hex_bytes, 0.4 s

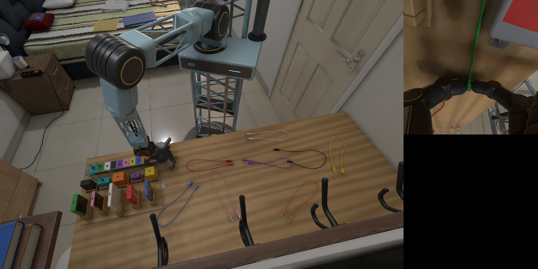R -218 1005 558, 35 90 25, -42 -9 90, 5, tips 0 -18 158, 30 122 160, 0 11 160, -30 117 164. Camera 1016, -3 81 58, 100 4 0

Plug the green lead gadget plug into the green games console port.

7F08037D0800800800FFF8008217F280078D8538007C77EC8007C8836
